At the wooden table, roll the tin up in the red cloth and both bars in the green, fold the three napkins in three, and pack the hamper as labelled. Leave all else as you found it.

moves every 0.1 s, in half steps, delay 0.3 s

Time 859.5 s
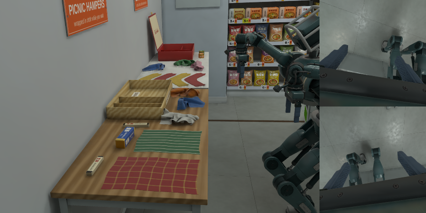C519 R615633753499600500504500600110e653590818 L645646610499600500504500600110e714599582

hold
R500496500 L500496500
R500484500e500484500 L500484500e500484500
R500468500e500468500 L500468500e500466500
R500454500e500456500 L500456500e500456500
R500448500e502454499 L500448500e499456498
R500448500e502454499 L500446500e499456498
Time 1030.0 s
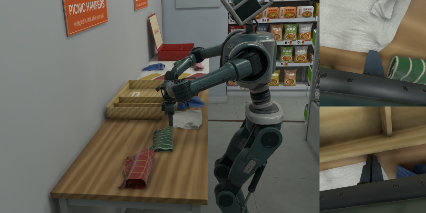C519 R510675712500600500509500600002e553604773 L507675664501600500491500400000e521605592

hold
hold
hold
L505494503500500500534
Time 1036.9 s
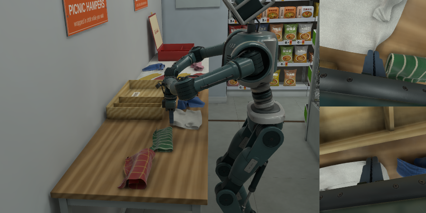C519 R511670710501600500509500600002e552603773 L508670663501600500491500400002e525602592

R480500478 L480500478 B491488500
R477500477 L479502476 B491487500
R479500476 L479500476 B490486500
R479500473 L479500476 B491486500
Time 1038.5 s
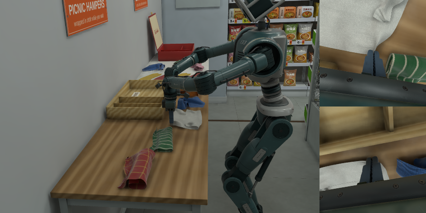C519 R511670710501600500509500600002e558604769 L508670663501600500491500400002e547600601

R486500486 L488500484 B494492500
R489500486 L487500487 B495493500
R491500489 L489500489 B496494500
R493500491 L493500491 B497495500
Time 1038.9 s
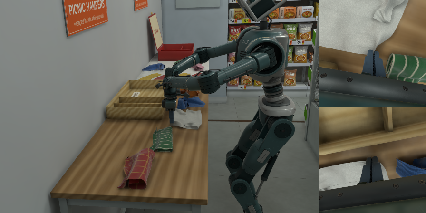C519 R511670710501600500509500600002e560604767 L508670663501600500491500400002e550600604

R494500492 L495500494 B497496500
L496500498
R499500498 L499500498 B499499500
hold
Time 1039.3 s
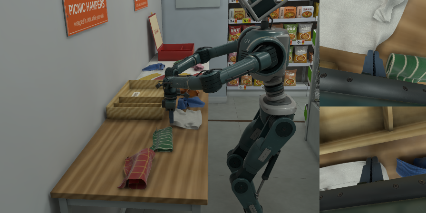C519 R512670710501600500509500600002e561604766 L508670663501600500491500400002e552600605

hold
hold
R504494499501500504500 L504494499501500504500
R509486498502500509500 L509486498502500509500
R513480500501500512500 L513478497503500513500
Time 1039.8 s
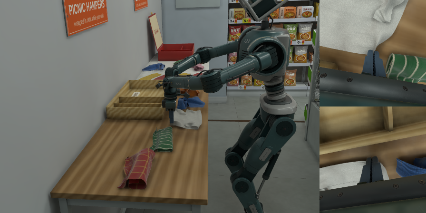C519 R512670710501600500509500600002e561604766 L508670663501600500491500400002e553600605

R517476499502500516500 L516476498502500516500
R519474498502500519500 L519474498501500517500
R520474497502500519500 L520476499502500519500
R522478498502500519500 L522478498502500519500
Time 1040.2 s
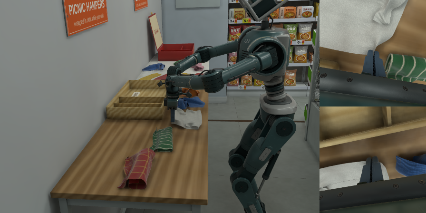C519 R514667710494600501509500600002e561602771 L510667663493600501491501400002e555598600

R524480499502500519500 L525480496502500519500
R526482497503500520500 L526482497503500520500
R528484496503500520500 L526484497503500520500
R528488496503500520500 L528488496503500520500
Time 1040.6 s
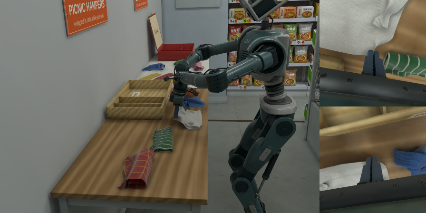C519 R518662709480598503509499600002e562600776 L514662662480598502491501400002e559596594

R529490498503500520500 L529490495503500520500
R529494498503500520500e501492507 L530494496503500520500
R530496496502500519500e501496504 L530496496502500519500
R530500496502500519500 L530500496502500519500
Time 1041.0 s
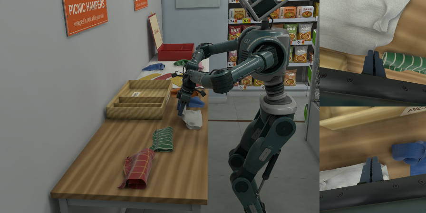C519 R524658709463593505509499600002e563599779 L521658661463593505491501400002e563596588

R530504496502500519500 L530504496502500519500
R530510496501500517500 L529508498502500519500
R528512496502500516500 L529510498502500516500
R526514497504500515500 L528512496502500516500
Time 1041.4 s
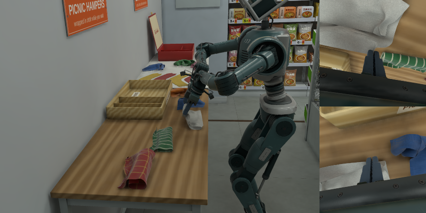C519 R531658708450587506509498600002e564600779 L527658661450587506491502400002e567598585

R528514496503500513500 L525514496503500513500
R526514497501500512500 L523516497501500512500
R522514498500500510500 L522514498502500509500
R514512499501500507500 L516510498501500507500
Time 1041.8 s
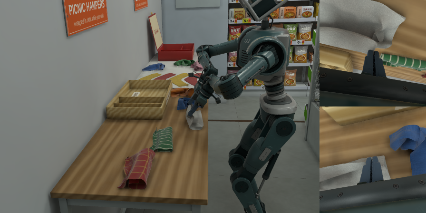C519 R535660707442581507510498600002e564603778 L532660660442581507491502400002e570602583

R509508498501500504500e498504491 L512506499501500504500
R504504499e497498492
hold
hold
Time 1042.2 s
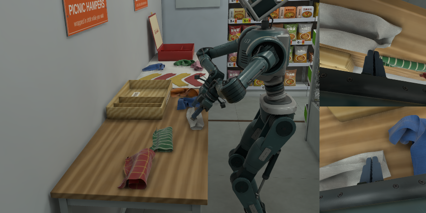C519 R539663707437577508510498600002e564606776 L536663660437577508490502401002e572604582

hold
hold
hold
R501500502502500506500 L500500500501500507500
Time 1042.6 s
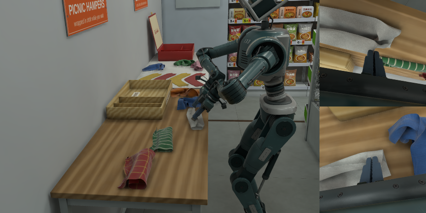C519 R540663707436577508510498600002e564605776 L537663660436577508490503400002e572605582

R503500500501500512500 L500500500500500513500
R502500499502500519500 L503500500502500519500
R500498500503500523500 L501498502503500523500
R501498502503500526500 L502498499504500525500e508514501
R503498500503500526500 L502498499504500525500
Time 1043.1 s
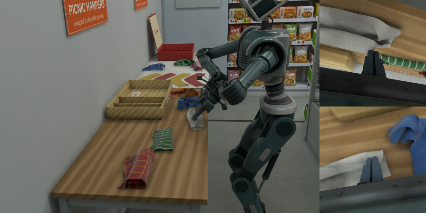C519 R540663707430571508510498599002e564607774 L537663660430571508490502401002e573607582

R503498500503502526500 L503498500504500525500
R502498499504502525500e496508475 L503498500504500525500
R500498500503500523500 L501498502503500523500
R500498500503500520500 L503498500502500522500
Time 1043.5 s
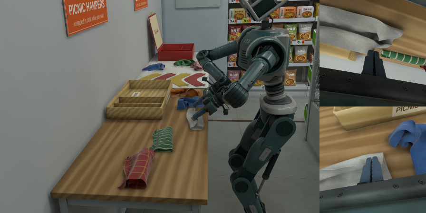C519 R541663707418557510510498599002e564609770 L537663659419557510490503401002e575610582

R501500502501500514500 L500496500502500516500
R503500500502500509500 L502498499503500510500
R502498499501500504500
hold
